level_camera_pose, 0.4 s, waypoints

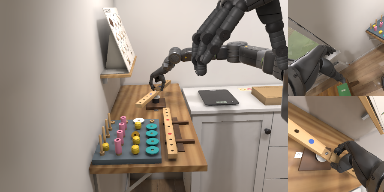R 58 438 1316, 4 99 10, -90 0 43, 27, tips 15 25 124, 24 68 125, 6 68 125, -10 42 56, -22 42 51. L 137 83 347, 0 100 0, 100 0 -8, 96, tips 15 12 123, 21 -106 124, 4 -106 125, -13 -107 122, -28 -104 102. Base. Camera 526, -2 34 94, 100 5 0
R514610579504599510410500543027t500500500i500500500m500500500r500500500l500500500 L534521337500600500600500492096t500500500i500500500m500500500r500500500l500500500 B500500500

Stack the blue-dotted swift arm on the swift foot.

R514612579504599510410500543013t505542480i497479493m499480492
